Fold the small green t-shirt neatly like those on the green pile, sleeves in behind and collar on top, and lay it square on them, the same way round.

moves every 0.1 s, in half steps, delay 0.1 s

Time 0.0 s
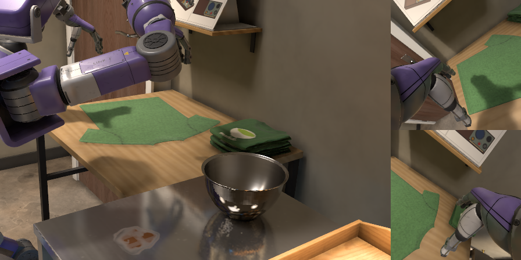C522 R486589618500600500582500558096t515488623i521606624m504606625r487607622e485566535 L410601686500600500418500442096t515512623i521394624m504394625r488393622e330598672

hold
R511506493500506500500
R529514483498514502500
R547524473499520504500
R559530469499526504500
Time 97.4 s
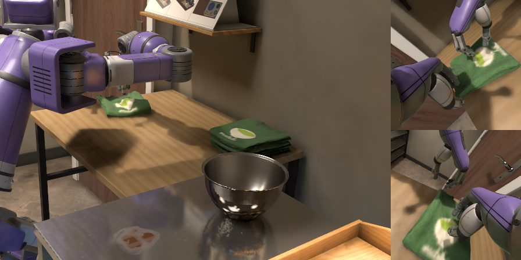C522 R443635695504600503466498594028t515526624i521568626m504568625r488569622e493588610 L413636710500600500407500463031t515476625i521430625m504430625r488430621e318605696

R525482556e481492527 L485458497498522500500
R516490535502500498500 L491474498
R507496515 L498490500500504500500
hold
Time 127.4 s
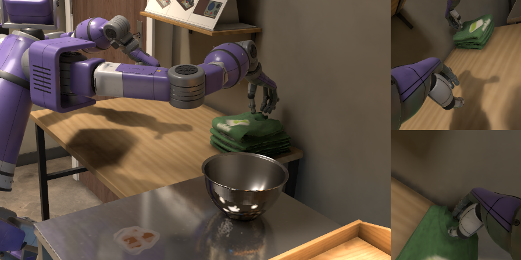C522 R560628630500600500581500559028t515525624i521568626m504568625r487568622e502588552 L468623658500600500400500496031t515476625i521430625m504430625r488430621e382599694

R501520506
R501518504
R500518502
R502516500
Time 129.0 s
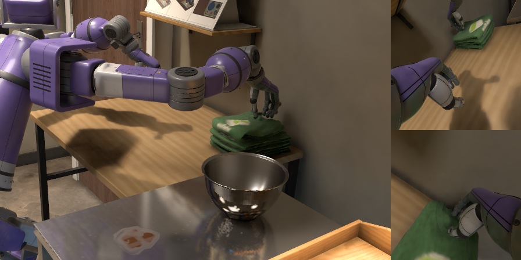C522 R562630627500600500580500560027t515526624i521568626m504568625r487568622e501589550 L468623658500600500400500496031t515476625i521430625m504430625r488430621e382599694

R510504481
R506510490
R505518495
R503520497
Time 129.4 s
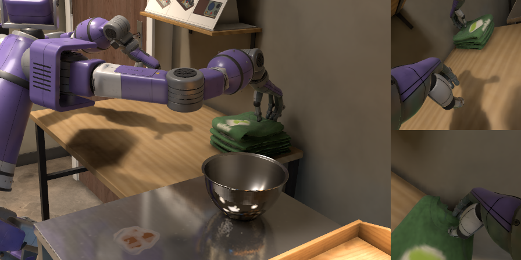C522 R564631623500600500580500560027t515526624i521568626m504568625r487568622e501590548 L468623658500600500400500496031t515476625i521430625m504430625r488430621e382599694

R504518499
R502514500
Rt500499500
hold
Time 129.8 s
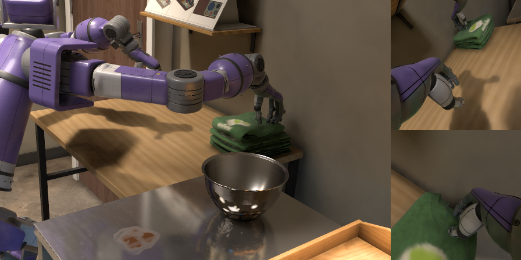C522 R565635623500600500580500560027t515526624i521568626m504568625r487568622e501590548 L468623658500600500400500496031t515476625i521430625m504430625r488430621e382599694

R500496500
R500488500
R498476500
R498468498
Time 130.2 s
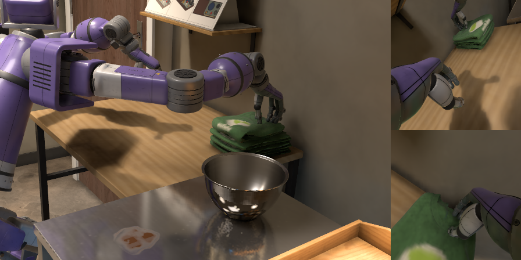C522 R565633623500600500580500560028t515526624i521568626m504568625r487568622e501590548 L468623658500600500400500496031t515476625i521430625m504430625r488430621e382599694

R500476498
hold
R500500500
hold
R498496498t500497500i500503500m500503500r500503500 Lt500503500i500498500m500497500r500497500
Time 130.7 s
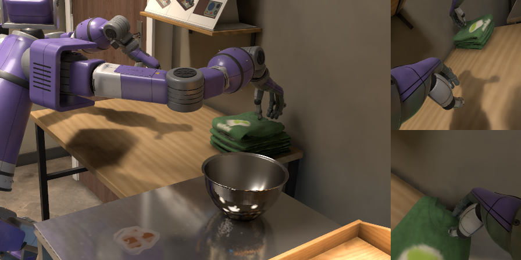C522 R565629622500600500580500560028t515525624i521568626m504568625r487568622e501589548 L468623658500600500400500496031t515476625i521430625m504430625r488430621e382599694

R490480494500504500500t500492500i500508500m500508500r500508500 L496496499t500508500i500492500m500492500r500492500
R481462488500510500500t500487500i500513500m500514500r500513500 L494494499500502498500t500514500i500487500m500487500r500486500
R474452483500512500500t500483500i500516500m500517500r500515500 L489490498t500517500i500483500m500484500r500484500
R473454481498512502500t500482500i500518500m500518500r500517500 L489490496500504498500t500518500i500483500m500483500r500483500
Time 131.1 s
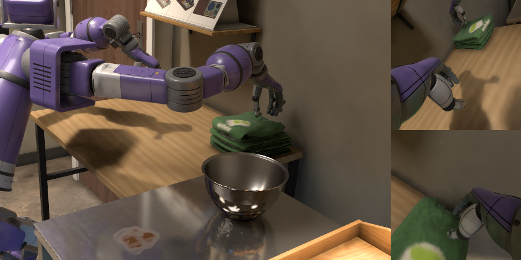C522 R562625621500600500582500557042t515519624i521575626m504575626r487576622e500589546 L467622658501600500400501497045t515483625i521423625m504423625r487423621e381598694

R471460482498512502500t500486500i500514500m500513500r500514500 L489490496502504498500i500488500r500488500
R470464484498512502500 L487490497502504498500
R467466481498512502500 L485486497500504498500
R467468481499514504500 L485486497499506496500
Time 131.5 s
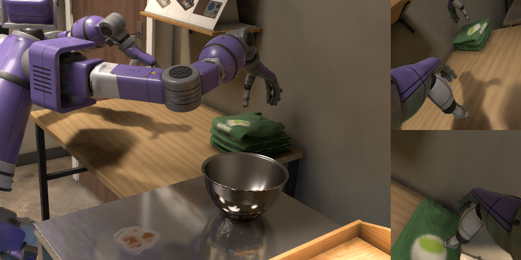C522 R557617618499600500586501551076t515502625i521593626m504593626r487593622e499587542 L465620658502600500400502499078t515500625i521407625m504407625r487406621e379598695

R467470479499514504500 L485486497499506496500
R463470480497514505500 L485486497499506496500
R461470480497512505500 L485486495
R460472478499512504500 L485486497500504498500
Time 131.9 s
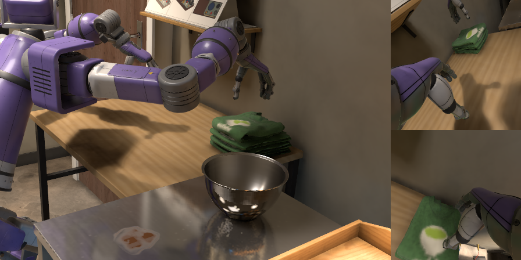C522 R549609613496600499591504541080t515500624i521594626m504594626r487594622e497586539 L462617657505600500400505504080t515501625i521406625m504406625r487405621e376598696

R458474477499514504500 L485486497499506496500
R456476479497514505500 L485486497499506496500
R454478479497512505500 L485486497500504498500
R452478478499512506500 L487488497502504498500
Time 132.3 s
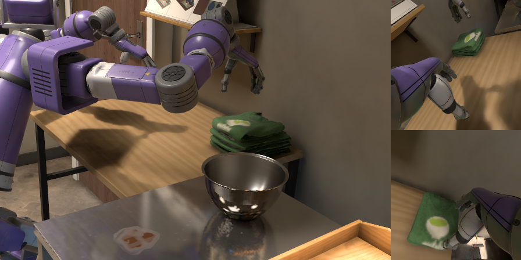C522 R540604608494600498595506531080t515500624i521594626m504594626r487594622e496585536 L459614656508600499401508507080t515501625i521406625m504406625r487405621e374598697

R450480476499514506500 L487490497502504498500
R448482477497514505500 L487490497500504498500
R448486477497512505500 L489490498500504498500
R452488476499512504500 L494492499500504498500
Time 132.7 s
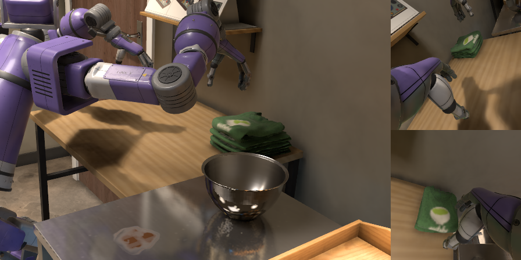C522 R529599603490600498597510522080t515500624i521594626m504594626r487594622e495585534 L456611656509600499401509510080t515501625i521406625m504406625r487405621e372597698

R468492485
R489498494498502502500
L500500500
hold
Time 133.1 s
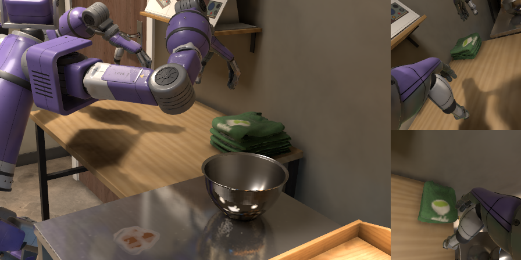C522 R522598600489599498598511516080t515500624i521594626m504594626r487594622e494585532 L455610655510599499401510512080t515501625i521406625m504406625r487405621e371597699

R502502500t500502500i500499500m500498500r500498500
R515516493504492499500t500508500i500493500m500492500r500492500
R529532485507484496500t500511500i500490500m500488500r500488500
R535542482509480496500t500511500i500490500m500488500r500488500
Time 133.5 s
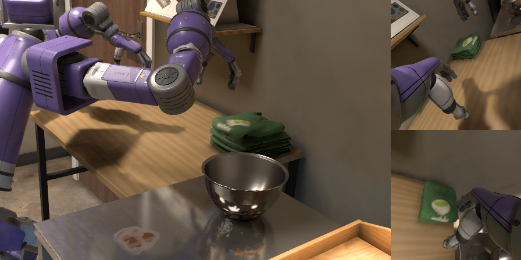C522 R523599599488599499598512518075t515502625i521593626m504591626r487592622e493585530 L455610655510599499401510512080t515501625i521406625m504406625r487405621e371597698

R531542483509480496500t500511500i500490500m500488500r500488500
R529542485509480496500t500510500i500489500m500488500r500488500
R528542486509480496500t500510500i500489500m500488500r500488500
R524542487509480496500t500509500i500489500m500494500r500494500
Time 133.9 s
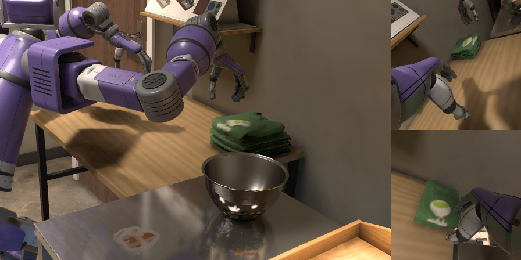C522 R530608596491600503594507533047t515515625i521579626m504576626r487576622e486586521 L455610655510599499401510512080t515501625i521406625m504406625r487405621e371597699

R522544489509480496500t500504500i500493500m500496500r500496500
R519542492509480494500t500503500
R517544492509480496500t500502499i500497499m500498499
R515544495508482498500t501511497i500493498m500496498
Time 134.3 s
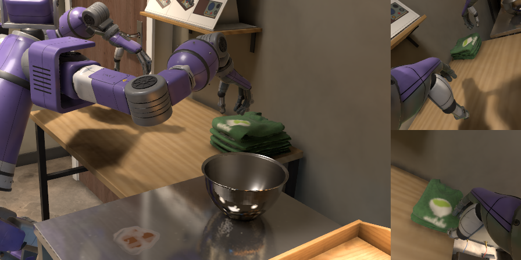C522 R535617594493599508588502547031t515523625i521569626m504569626r487569622e481587514 L455610655510599499401510512080t515501625i521406625m504406625r487405621e371597699

R514546497504486501500t500502500i500498500m500499500e495506495
R512544497505486503500t501508499i500496500m500498500e500510500
R508540498505486503500t500496502i500504501m500502501
R506532499t500497501
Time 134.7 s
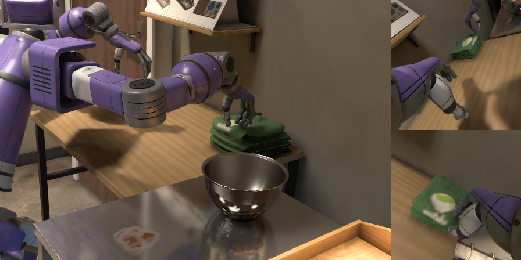C522 R537627593491599512582500558022t515528624i521565625m504566625r487569622e479588513 L455610655510599499401510512080t515501625i521406625m504406625r487405621e371597699

R500526500
R498520500
R500518500
R500516500
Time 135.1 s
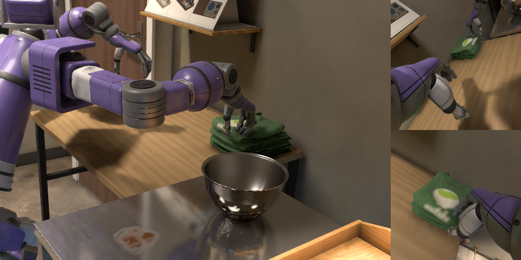C522 R538632593490599513580500561027t515526625i521568626m504568625r487569622e478588512 L455610655510599499401510512080t515501625i521406625m504406625r487405621e371597698

R500514500
R500510500
R500508500
hold
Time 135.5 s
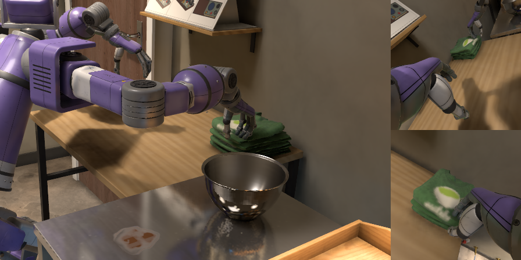C522 R538635593491599513580500560027t515526625i521568625m504568625r487569622e478588512 L455610655510599499401510512080t515501625i521406625m504406625r487405621e371597698

Rr501500500
Ri501500500
hold
Ri501501500
Ri500501500m500501501
R500500500
R500486500498500500500
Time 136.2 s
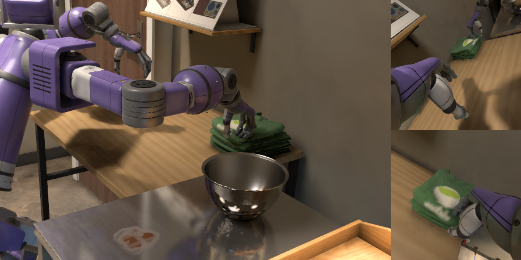C522 R538635593491599513580500560027t515526625i521567625m504567625r488569622e478588512 L455610655510599499401510512080t515501625i521406625m504406625r487405621e371597698

R498474502498500498500r499500499
R498472502497500497500r499500500
R497476505495500497500
R489486517495500497500m500500499
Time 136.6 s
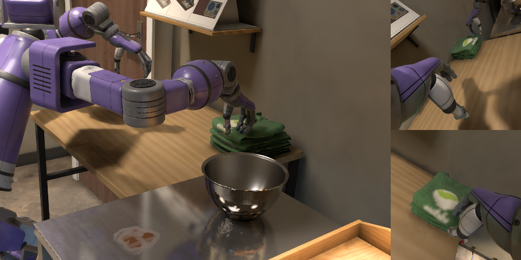C522 R538631593492599511580500560028t515526625i521568625m504568626r487569621e479588512 L455610655510599499401510512080t515501625i521406625m504406625r487405621e371597698

R482492529495500495500
R472498541493500495500
R468498548493500495500
R470498548493498495500
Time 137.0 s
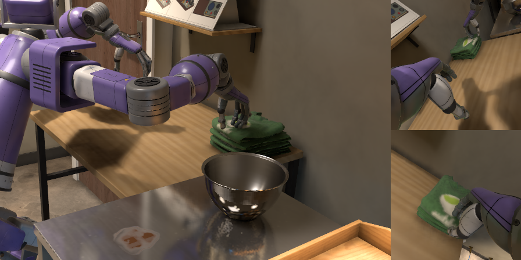C522 R533629600495600506580500560028t515526625i521568625m504568625r487569622e481587515 L455610655510599499401510512080t515501625i521406625m504406625r487405621e371597698

R476500538495498495500
R484506522497500497500
R494512510
R498520502
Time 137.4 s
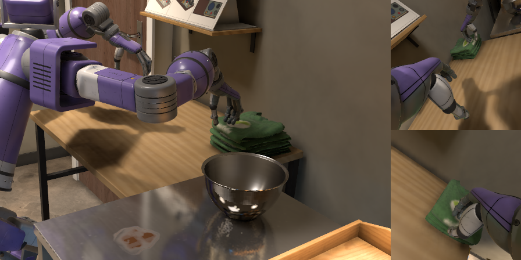C522 R529630607498600503580499561028t515526625i521568625m504568625r487569622e485587519 L455610655510599499401510512080t515501625i521406625m504406625r487405621e371597699

R498524502
R498522502
R498516500
R500510500
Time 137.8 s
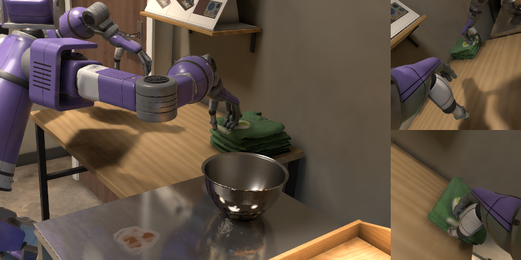C522 R529634607498600503580499561028t515526625i521568625m504568625r487569622e485587519 L455610655510599499401510512080t515501625i521406625m504406625r487405621e371597699

R500504500
hold
Rr501500500
R500492500500502500500
R500482500500504500500i499500500
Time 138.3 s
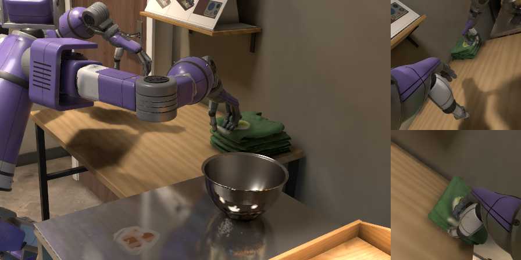C522 R529635607498600503580499560028t515526625i521568625m504568625r488569622e485587519 L455610655510599499401510512080t515501625i521406625m504406625r487405621e371597698

R498468500500504502500
R498462498500504502500e502504502
R500472498e503508503
Ri501500500
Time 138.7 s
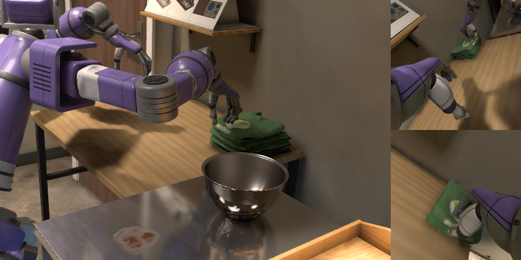C522 R529628607498600504582500558028t515526625i520568625m504568625r488569622e485587520 L455610655510599499401510512080t515501625i521406625m504406625r487405621e371597698

Rr499500500
hold
R500498500t500497500i500503500m500503500r500503500
R498486498498506500500t500492500i500508500m500508500r500508500
R495474497496510501500t500486500i500513500m500513500r500513500
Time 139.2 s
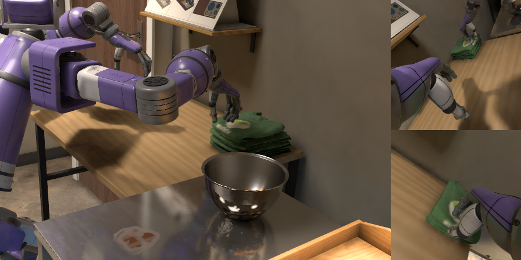C522 R529628607498600503582500558029t515525625i521568625m504569625r487569622e486588520 L455610655510599499401510512080t515501625i521406625m504406625r487405621e371597699

R493466495496512501500t500483500i500517500m500517500r500515500
R492466493497512503500t500482500i500518500m500518500r500517500
R492466492497512503500t500486500i500514500m500514500r500514500
R492468493498510502500
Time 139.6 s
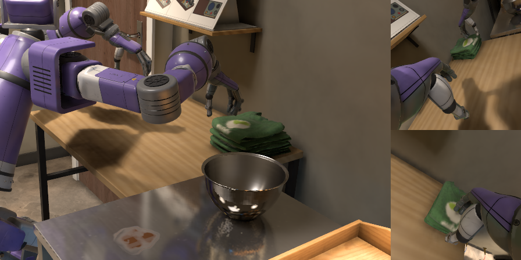C522 R527621606497600501586502551064t515508625i521587626m504587625r487586622e487587521 L455610655510599499401510512080t515501625i521406625m504406625r487405621e371597699

R490470494497510503500
R490472492497512503500
R490472490498512502500
R490472490498512502500
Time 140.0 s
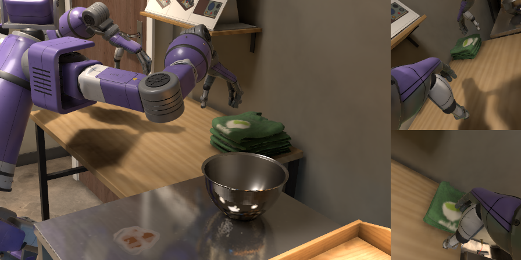C522 R525615604495600500590505543080t515499625i521594625m504594625r487595622e488587523 L455610655510599499401510512080t515501625i521406625m504406625r487405621e371597699

R490472490498512502500
R488472490498512500500
R487472489498510500500
R487474489498510502500
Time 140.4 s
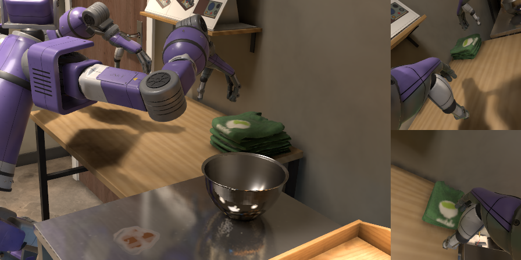C522 R523609602494600499593506535081t515499625i521594625m504594625r487595622e489586524 L455610655510599499401510512080t515501625i521406625m504406625r487405621e371597699

R487476487498512502500
R485476487498512500500
R483476487498512500500
R483476487498512502500
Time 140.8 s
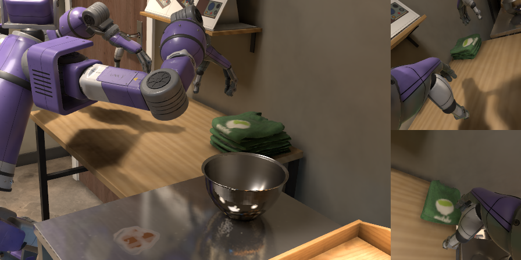C522 R520603599493600499596507527081t515499625i521594625m504594625r487595622e490586525 L455610655510599499401510512080t515501625i521406625m504406625r487405621e371597699

R484478485498512502500
R484480485498510502500
R490488490
R495494497498502500500
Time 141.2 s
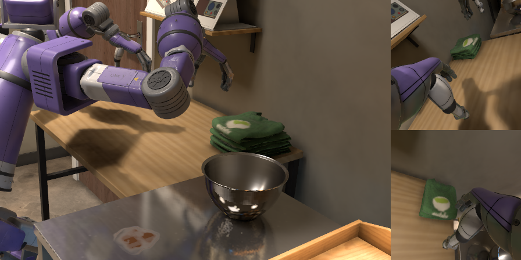C522 R516598596492600499598508519081t515499625i521594625m504594625r487595622e490585526 L455610655510599499401510512080t515501625i521406625m504406625r487405621e371597699

hold
hold
hold
hold
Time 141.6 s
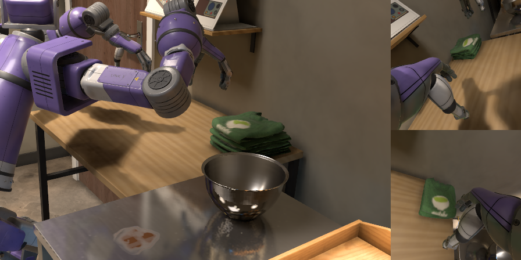C522 R516598595492600498598509518081t515499625i521594625m504594625r487595622e491585527 L455610655510599499401510512080t515501625i521406625m504406625r487405621e371597699

hold
hold
hold
hold
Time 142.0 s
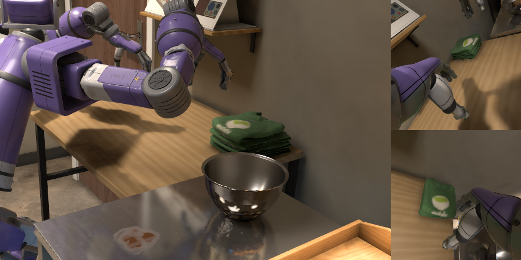C522 R516598595492600498598509518081t515499625i521594625m504594625r487595622e491585527 L455610655510599499401510512080t515501625i521406625m504406625r487405621e371597699

hold
hold
hold
hold
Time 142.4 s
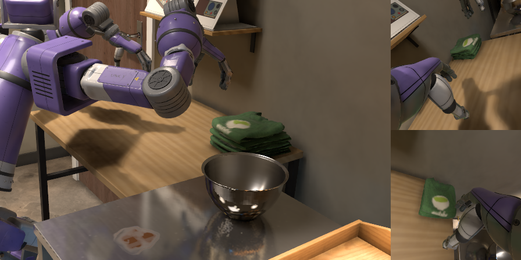C522 R516598595492600498598509518081t515499625i521594625m504594625r487595622e491585527 L455610655510599499401510512080t515501625i521406625m504406625r487405621e371597699

done
